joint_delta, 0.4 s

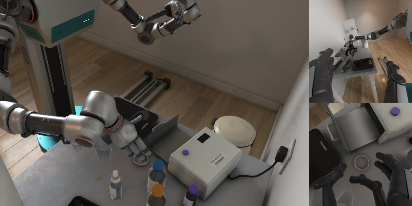R joints 55 47 -42 73 -100 77 -132, 680 -315 819, 30 40 -86, 82 -57 2, 69, tips 0 -44 145, 23 45 147, 0 43 146, -23 -20 124. L joints 28 26 1 106 -69 85 -155, 479 165 1041, 3 -100 -7, -95 -1 -31, 126, tips 0 76 145, 23 -74 147, 0 -74 147, -23 -74 147. Torso joints 572. Camera 985 -806 1495, -36 68 -64, 86 51 6

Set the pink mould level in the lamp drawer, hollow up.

R469483509483483476482501t500500500i500500500m500500500r500498493 L500500500501500500500500
